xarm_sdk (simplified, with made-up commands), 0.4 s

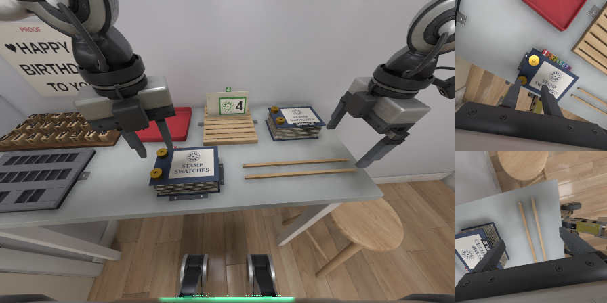R 363 -271 99, 0 0 -100, -100 -7 0, 110. L 321 140 127, 0 0 -100, 37 -93 0, 40. Base. Head 0 49. Camera 118 0 343, 66 0 -75, 0 -100 0
right.set_servo_cartesian([363.4, -270.7, 99.3, -179.9, 0.2, -85.9])
right.set_gripper_position(850)
left.set_servo_cartesian([320.8, 140.3, 126.6, 179.8, -0.1, 21.4])
left.set_gripper_position(309)
base.move(0.0, 0.0, 0.0)
head.move(-0.1, 48.6)

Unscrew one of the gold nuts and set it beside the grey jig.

right.set_servo_cartesian([363.2, -270.7, 99.7, -179.8, 0.1, -85.6])
left.set_servo_cartesian([300.5, 152.3, 110.4, 179.9, 0.2, 24.3])
left.set_gripper_position(310)
head.move(-0.2, 48.5)
